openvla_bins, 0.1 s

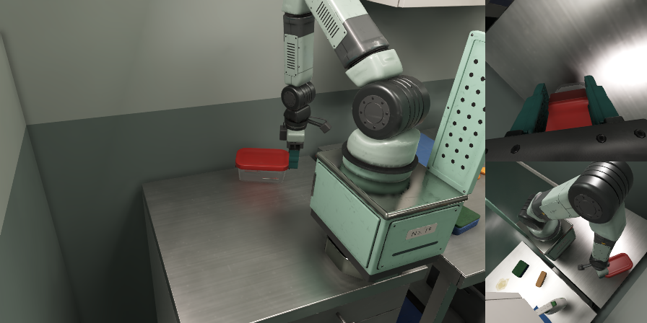R 159 -8 1198, 1 80 60, -9 60 -79, 49. Camera 1541, 3 -86 -50

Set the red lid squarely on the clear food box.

128 129 129 128 128 129 106
